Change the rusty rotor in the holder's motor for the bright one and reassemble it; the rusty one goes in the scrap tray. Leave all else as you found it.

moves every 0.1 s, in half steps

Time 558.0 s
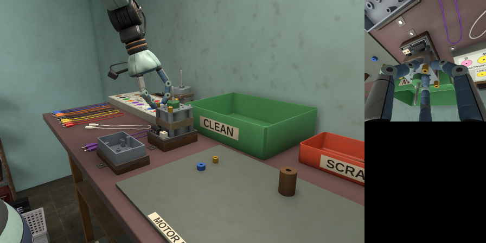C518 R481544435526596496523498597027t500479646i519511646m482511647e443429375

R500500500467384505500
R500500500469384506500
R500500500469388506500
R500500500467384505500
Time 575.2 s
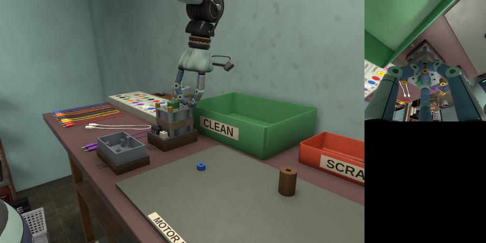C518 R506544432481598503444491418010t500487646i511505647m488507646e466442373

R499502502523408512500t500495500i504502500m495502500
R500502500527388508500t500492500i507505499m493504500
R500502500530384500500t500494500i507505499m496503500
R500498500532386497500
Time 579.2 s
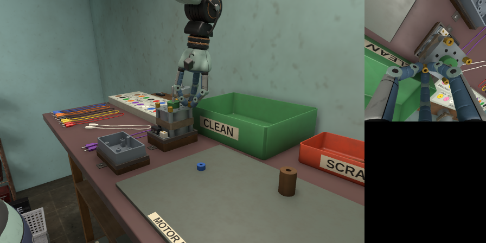C518 R506544432483598503438487577008t500487646i511506647m490505645e466441373

R498500499481614503500
R498500499480618502500
R498500499480618502500
R498500499479616504500
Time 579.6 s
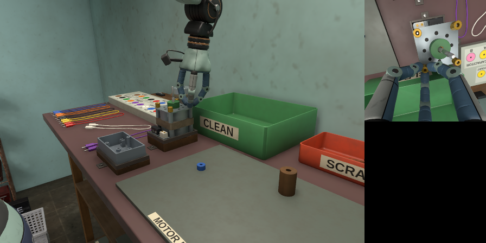C518 R506544432483599503519500598008t500487646i511506647m490505645e466441373

R498500499479618504500
R497500501480618502500t500510495m510496495
R497500501481616503500
R497500501481618503500
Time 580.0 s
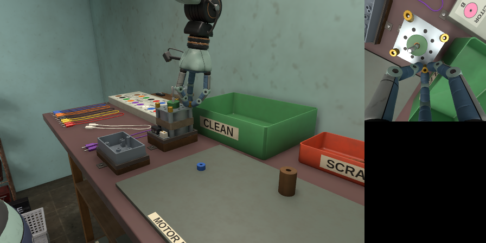C518 R506544432483599503587513547008t500487647i511506646m490505645e466441373

R497500501481616503500
R497500501479618504500
R497500501479616504500
R499500502480618502500
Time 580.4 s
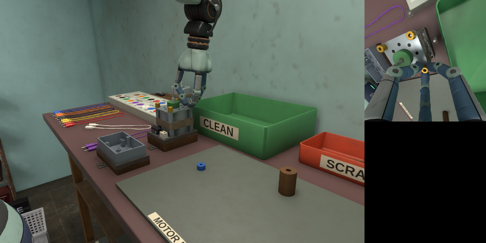C518 R506544432483599502591516463008t500487646i510506646m490506645e466441373

R499500502481618503500
R499500502481618503500
R499500502480618502500
R499500502480616502500
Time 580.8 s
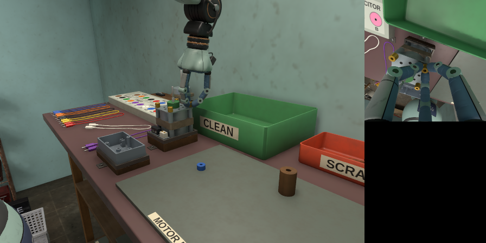C518 R506544432483599502530507405008t500487646i510506646m490506646e465441373

R499500502480618502500
R499500502481614503500
R499500502486590503500
R500500500490560502500t500507497i491494495m508496496
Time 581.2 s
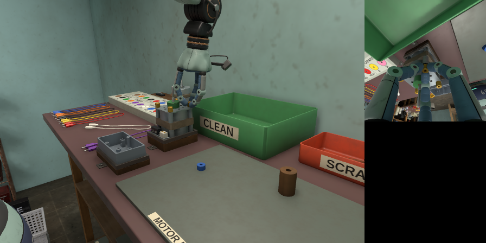C518 R505544432483599503453494412008t500488646i510507646m490506646e465441373

R500500500496528505500t500502499i497498499m503498499
R502500501501502507500t500499500i501500500m499500500
R503500499511454509500t500497500i502502500m497502500
R503502499523408512500t500495500i504502499m496502499
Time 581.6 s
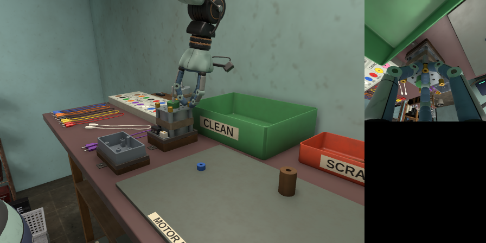C518 R506544432478598504455493411012t500486646i512508647m488507647e467442373

R502502501528388506500t500492500i507504500m493504500
R502502501530386500500t500494500i507503500m495503500
R500498500532384497500t500497500i504502500
R500500500532388497500
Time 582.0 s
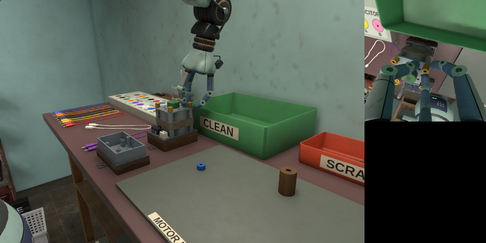C518 R506544432474596504536514408026t500479646i518511646m482510646e469444374

R500500500532386497500
R500500500530386496500
R500500500530386496500
R500500500530388496500
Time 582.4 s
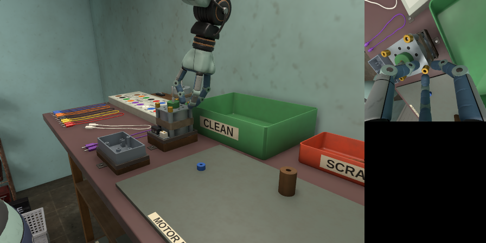C518 R506544432474596504592526471026t500479646i518511646m482510646e469444374

R500500500532386497500
R500500500532384497500
R500500500530384496500
R500500500530388496500
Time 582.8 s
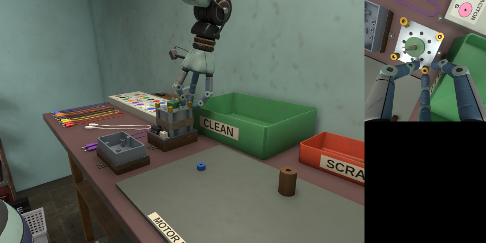C518 R506544432474596504581519556026t500479646i518511646m482510646e469444373

R500500500532388497500
R501500498532384497500
R500500500530386496500
R500500500530388496500
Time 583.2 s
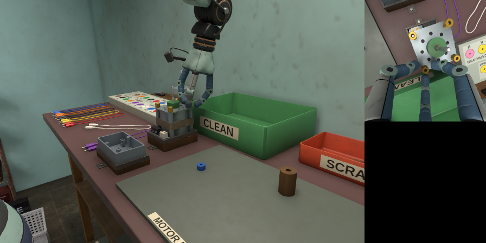C518 R506544432473596505511498599026t500479646i518511646m482510646e469444373

R500500500532384497500
R500500500532384497500
R500500500530388496500
R499500502531388494500
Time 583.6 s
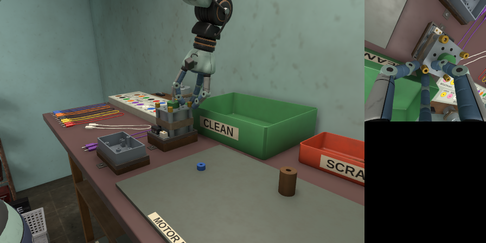C518 R506544432473596504432478570026t500479646i518511646m482510646e469444373

R499500502530388496500
R500500500530386496500t500505500i497498500m504498500
R500500500529388493500
R498500499527392488500i497498500m504498500
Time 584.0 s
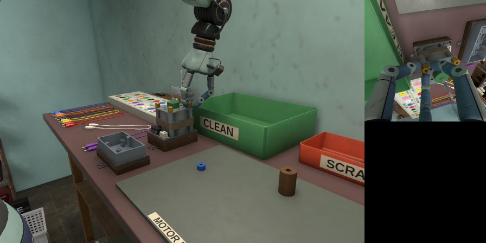C518 R506544432474597504404474491021t500482646i516510646m484509646e469444374

R498498499520412485500t500505500i497498500m504497500
R498498499511442485500i497498500m504497500
R497500501504472491500t500504500i497498500m504497500
R497500501500490496500t500501500i496498500m504497500
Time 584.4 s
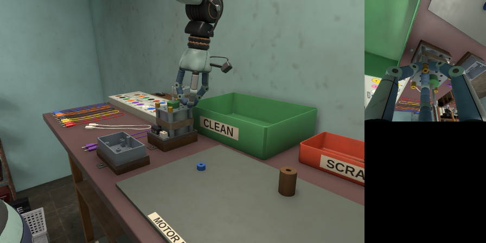C518 R505544432482598503417486446013t500486647i513508646m488507647e466441373

R500500500t500500499i496498500m505498500
R500500500500500500500t500501499i500499500m501499499
Rt500505498i496497498m506497497
Rt500510497i492495495m510494494
R500500500500508500500t500511495i488493493m513493492
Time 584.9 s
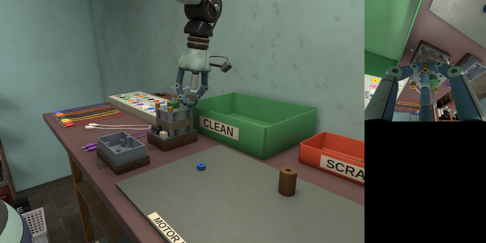C518 R505544432483598502417487445010t500487647i512507647m490506647e466441373

R500500500491548500500
R500500500484592502500m512492492
R500500500481612503500t500508496i490495494m510492493
R501500498480618502500t500509496i488495493m510491493
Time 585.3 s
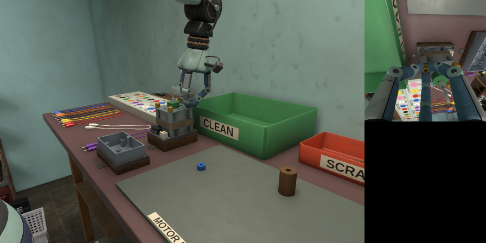C518 R506544432483598503401483500009t500488646i512506646m491507646e466441373

R500500500480616502500
R500500500480616502500
R500500500481618505500m510491493
R500500500481616505500
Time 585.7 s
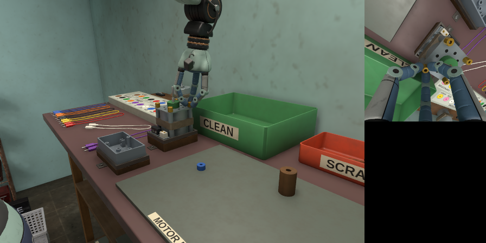C518 R506544432483598503438487577009t500487646i512506646m491506646e466441373

R500500500480616502500
R498500499480616502500
R498500499481618503500m508491494
R500500500481616505500
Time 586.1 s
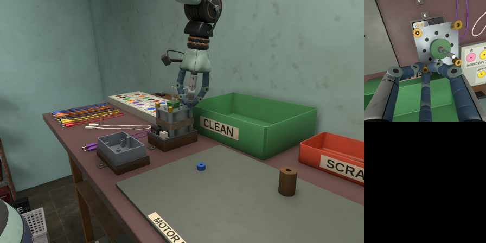C518 R506544432483599503518500598008t500487647i511506646m492506645e466441373

R498500499479618504500
R498500499480616502500
R498500499481616503500
R497500501481616503500t500511494m508491495
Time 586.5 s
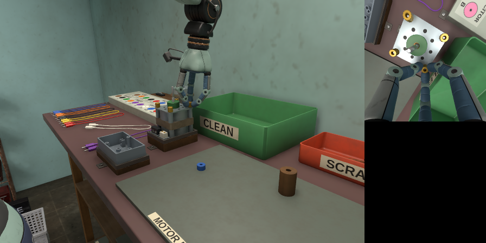C518 R506544432483599503587513547008t500487647i510507645m491505645e466441373

R499500502481616503500
R499500502480618502500i491494495
R499500502479618504500
R499500502481616503500
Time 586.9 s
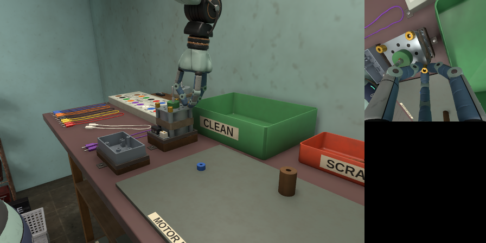C518 R506544432483599502591516462008t500487647i510507645m490505646e466441373

R499500502481616503500
R499500502480616502500
R499500502480616502500
R499500502480616502500i493494496m510491493
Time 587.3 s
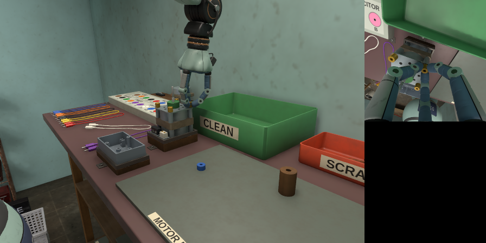C518 R506544432483599502529507405008t500487647i510507645m490505646e466441373

R499500502481616503500
R499500502481612503500
R500500500484590502500
R502500501489558500500t500508496i494495497m508492495
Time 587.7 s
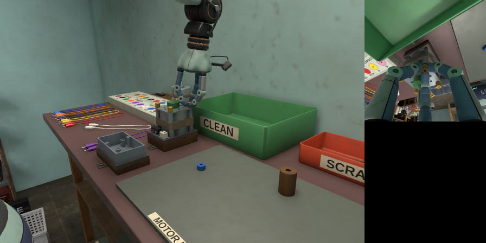C518 R505544432483598502453494412008t500487646i510507645m490506646e466441373

R502500501495530502500t500503499i498498499m503497499
R502500501501502507500t500499500i501501500m499500500
R504502502512454512500t500497500i502502500m497501500
R504502500523408512500t500495500i504502500m496502500
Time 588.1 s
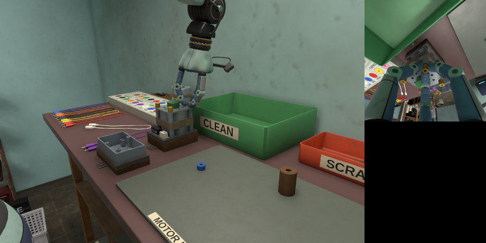C518 R506544432478597503455493411012t500486647i511508646m488507647e467443373

R502502501530388506500t500492500i508503500m493504499
R500500500530388500500t500494500i506502501m493505499
R499500497530388496500t500497500m496503500
R500500500530386496500i501500501
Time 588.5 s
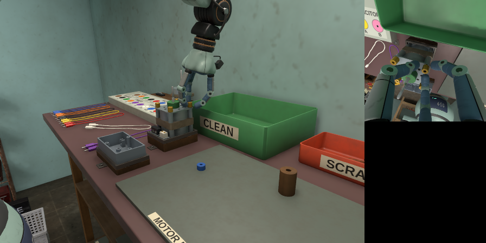C518 R506545432474596504536513407026t500479647i518511646m481511646e469444374

R500500500532384497500
R500500500532384497500
R500500500530388496500
R500500500530386496500
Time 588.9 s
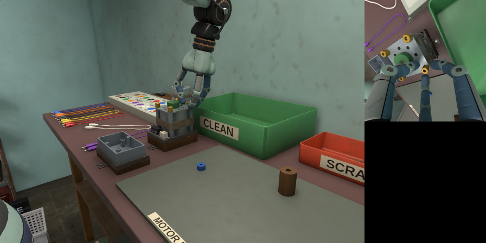C518 R506545432474596504592526471027t500479647i518511647m481511647e469444374

R500500500532386497500
R500500500532384497500
R500500500532384497500
R500500500530388496500
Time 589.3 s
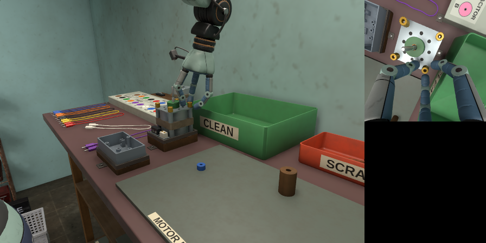C518 R506544432474596505581519556027t500479647i518511647m481511647e469444373

R500500500530386496500
R500500500530388496500
R500500500532384497500
R500500500532384497500
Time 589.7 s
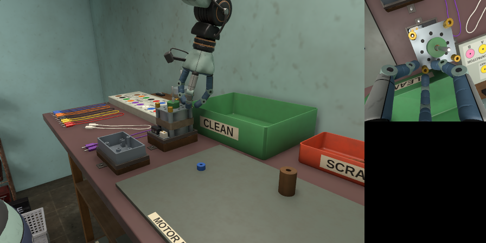C518 R506545432473596505510498599027t500479647i518510647m481511647e469444373

R500500500530388496500
R500500500530388496500
R500500500530384496500
R500500500530386496500
